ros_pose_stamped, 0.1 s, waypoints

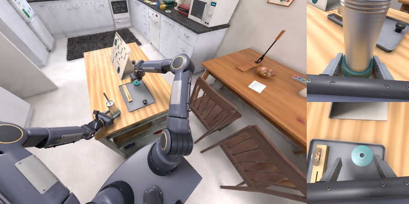R 655 -370 73, 50 -3 -87, -6 -100 0, 72. L 511 -77 28, 39 -83 -41, -91 -42 -1, 65. Base. Camera 30 -49 680, 45 -38 -81, -64 -77 0
right_pose: {position: {x: 0.6552, y: -0.3702, z: 0.0733}, orientation: {x: 0.966, y: -0.029, z: 0.257, w: 0.006}}
right_gripper: {position: 0.0716}
left_pose: {position: {x: 0.5111, y: -0.0770, z: 0.0280}, orientation: {x: 0.707, y: -0.451, z: 0.461, w: 0.290}}
left_gripper: {position: 0.0649}
base: {forward: 0.0000, left: 0.0000, turn_left: 0.000}

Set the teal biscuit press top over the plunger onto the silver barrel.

right_pose: {position: {x: 0.6612, y: -0.3810, z: 0.0656}, orientation: {x: 0.966, y: -0.035, z: 0.257, w: 0.007}}
left_pose: {position: {x: 0.5113, y: -0.0772, z: 0.0279}, orientation: {x: 0.707, y: -0.453, z: 0.459, w: 0.291}}
left_gripper: {position: 0.0553}
base: {forward: 0.0004, left: -0.0006, turn_left: -0.001}
